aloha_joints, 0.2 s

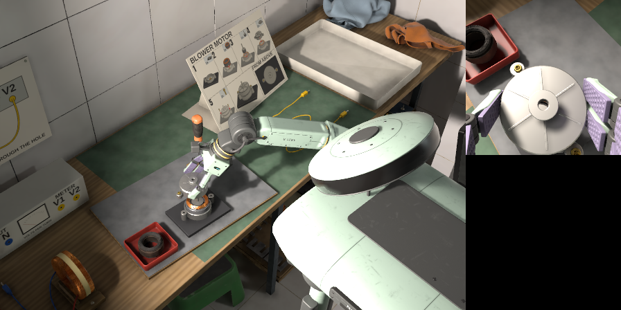R joints 72 94 -64 130 -74 72 8, 639 66 994, 34 46 -82, 81 -59 0, 80. Torso joints 616. Base. Camera -247 676 2148, 54 -47 -70, -65 -76 0
[1.264, 1.649, -1.111, 2.265, -1.287, 1.257, 0.132, 0.67, 0.616, 0.000, 0.000, 0.000]

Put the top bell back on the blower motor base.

[1.287, 1.630, -1.126, 2.296, -1.297, 1.251, 0.130, 0.57, 0.616, 0.000, 0.000, 0.000]
